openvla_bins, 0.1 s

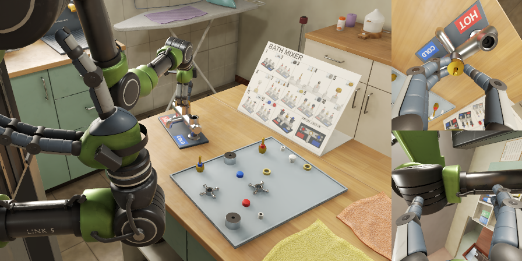R -192 -51 465, -72 -56 -41, -69 64 33, 126, tips 0 -75 146, 12 74 147, -12 74 147. L -37 -108 1468, 0 85 53, 28 -51 81, 22, tips 0 20 144, 12 -19 146, -12 -20 146. Base. Camera 1666, 0 -85 -53

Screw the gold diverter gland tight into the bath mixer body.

128 128 128 128 128 128 255 128 128 128 128 128 128 128 128 128 128 128 128 128 128 128 13 128 130 129 128 127 129 128 126 129 128 128 128
